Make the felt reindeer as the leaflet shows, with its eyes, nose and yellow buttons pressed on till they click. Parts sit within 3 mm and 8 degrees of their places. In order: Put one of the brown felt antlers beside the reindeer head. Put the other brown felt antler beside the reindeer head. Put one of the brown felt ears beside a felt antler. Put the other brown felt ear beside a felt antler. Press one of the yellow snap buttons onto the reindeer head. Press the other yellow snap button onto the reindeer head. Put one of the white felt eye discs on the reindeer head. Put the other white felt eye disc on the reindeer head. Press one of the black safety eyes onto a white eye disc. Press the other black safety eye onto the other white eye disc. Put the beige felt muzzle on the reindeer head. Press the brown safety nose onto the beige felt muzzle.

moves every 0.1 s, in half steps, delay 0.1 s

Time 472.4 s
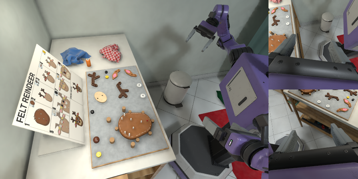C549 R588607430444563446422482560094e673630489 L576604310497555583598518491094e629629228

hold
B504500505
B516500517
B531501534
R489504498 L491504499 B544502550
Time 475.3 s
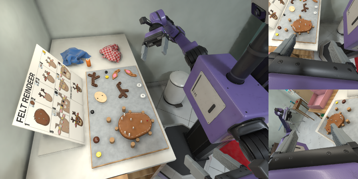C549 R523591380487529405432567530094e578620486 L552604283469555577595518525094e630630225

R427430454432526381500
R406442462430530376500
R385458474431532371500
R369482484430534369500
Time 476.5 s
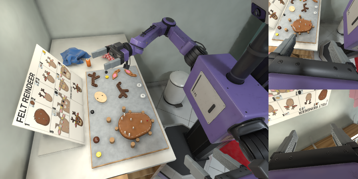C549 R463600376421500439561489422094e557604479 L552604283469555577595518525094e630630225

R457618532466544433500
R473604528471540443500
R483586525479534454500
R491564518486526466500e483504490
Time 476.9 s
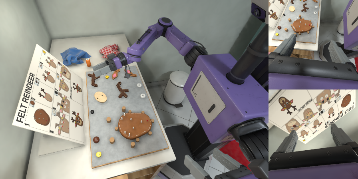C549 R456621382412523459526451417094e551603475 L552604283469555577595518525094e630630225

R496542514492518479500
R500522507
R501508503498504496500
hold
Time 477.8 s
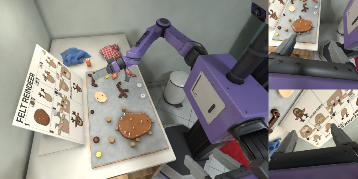C549 R455628384412533467509442419094e548604474 L552604284469555577595518525094e630630225

R495508509465522469497
R494508510460528466500
R494510510456532461497
R491512511450540458500
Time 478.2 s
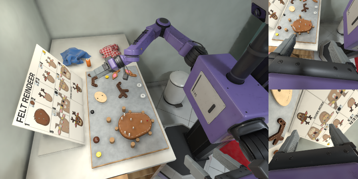C549 R454630386414542470486426435086e547603472 L552604283469555577595518525094e630630225

R491512511449544457496
R490512513449548457500
R493512512450550458496
R493512512452552459500
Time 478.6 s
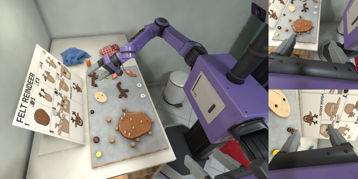C549 R452632388420555476452418470079e544601470 L552604283469555577595518525094e630630225

R493512512455554463496
R492512514456558464500
R492512514458560465497e477500477
R492510514460562466500e477502477
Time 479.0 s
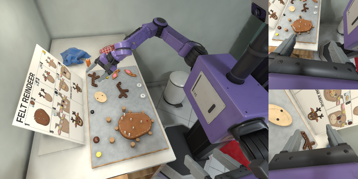C549 R451634390428568484430430515071e540600467 L552604283469555577595518525094e630630225

R493512512462564470496
R493512512464566471500
R494512513465568472496
R493512515468570476500
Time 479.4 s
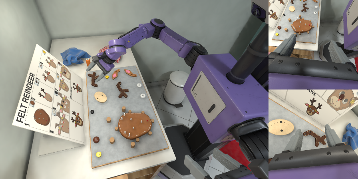C549 R449636393438578492434453558064e536600462 L552604284469555577595518525094e630629225

R492510514471572478496
R492512514473574479500
R493512512475574480497
R494512513478576482500
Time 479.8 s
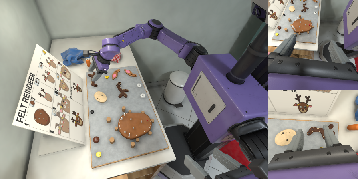C549 R448639395449586501463476590056e532599457 L552604284469555577595518525094e630629225

R494512513479576485496
R494512513482578487500
R494512513484578488496
R493514515487580490500
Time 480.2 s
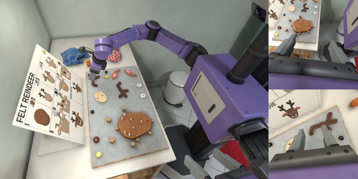C549 R447641398461591511509492599049e528598451 L552604283469555577595518525094e630630225

R493514515490580494496
R493514515493580496500e479508457
R494514513495580497497
R494516513498580499500
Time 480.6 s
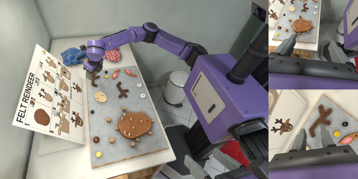C549 R445643400473594520556498583041e524598443 L552604283469555577595518525094e630630225

R494518513500580500497
R494522513503576502500
R495524511505570503500
R495526509504556505500
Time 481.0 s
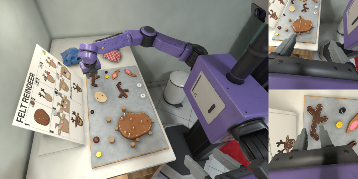C549 R444647403487595530589498545035e521600435 L552604283469555577595518525094e630630225

R497526505504540505500
R498518503503522502500
R501508503502508501497
R502502501500502500497
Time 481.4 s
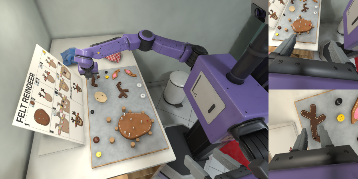C549 R444651404494593535598500517035e519602429 L552604283469555577595518525094e630630225

hold
R500500500
hold
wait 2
R501516498
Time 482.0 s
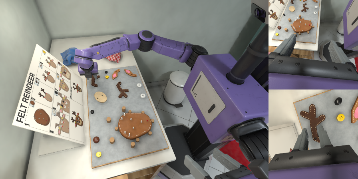C549 R444652404494593535599500516032e519602429 L552604283469555577595518525094e630630225

R502530497500498500496
R502536497
R498530499
R500518500
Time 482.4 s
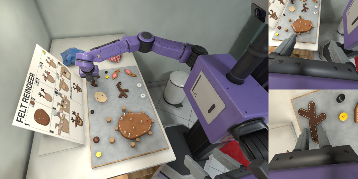C549 R444656404494593535598500517028e519604429 L552604283469555577595518525094e630630225

hold
hold
R500500500500500500472
hold
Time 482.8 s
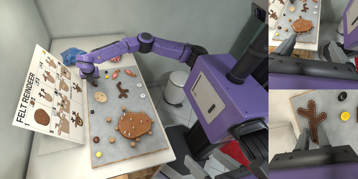C549 R444658404494593535598500517024e518605429 L552604283469555577595518525094e630630225

hold
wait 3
R501476498500498500500
R506450490500494500500
R522428467497480498500
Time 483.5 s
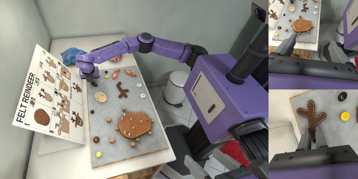C549 R444657404494593535598500518018e518605429 L552604284469555577595518525094e630630225

R541424440493464496500
R559438414491444495500
R570460395491432492500
R578482383492426493500
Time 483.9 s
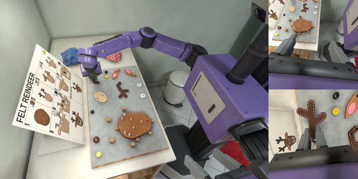C549 R450644394488595530593499537018e520598432 L552604283469555577595518525094e630630225

R580494380491424495500
R581500378494422499500
R581502378495420501500
R582502377498420503500e492510474
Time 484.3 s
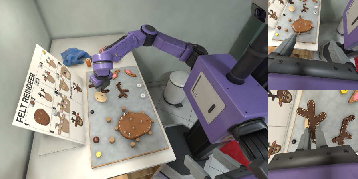C549 R463642372479596519565499576018e521596432 L552604283469555577595518525094e630630225

R581502378500422507500
R578506383502426508500
R570510395501434510500
R553518420502450508500
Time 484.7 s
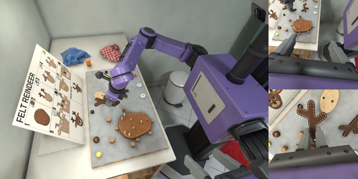C549 R477642350469595506522500598018e519597427 L552604283469555577595518525094e630630225

R535522446501466505500
R519520472501482503500
hold
hold
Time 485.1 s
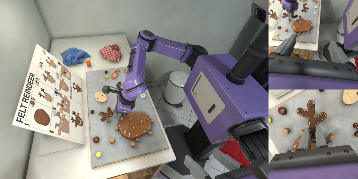C549 R485646338465594500497499600018e518598421 L552604283469555577595518525094e630630225

hold
hold
R498502499500498500500
R499506497
R501510498
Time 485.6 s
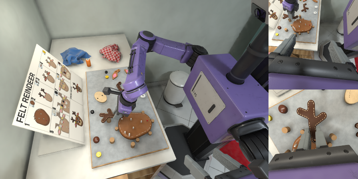C549 R485647338464593499495499600018e518599421 L552604283469555577595518525094e630630225

R500512500
R500512500
R499512502
R500512500
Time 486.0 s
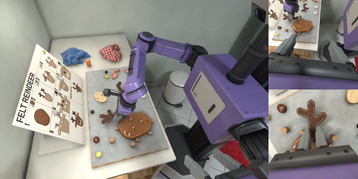C549 R485649337465593499495500600018e518600421 L552604283469555577595518525094e630630225

R500514500
R500514500
R500514500
R500512500
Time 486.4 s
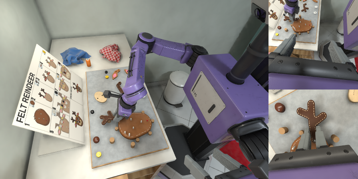C549 R485651337465594499495499600018e518601421 L552604283469555577595518525094e630630225

R500512500
hold
hold
hold
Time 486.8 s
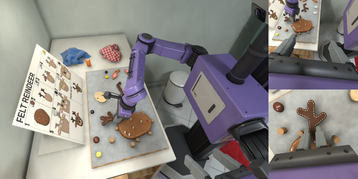C549 R485653337464593499495500600018e518602421 L552604283469555577595518525094e630630225

R502502501500500500510
R502502501500500500507
hold
hold
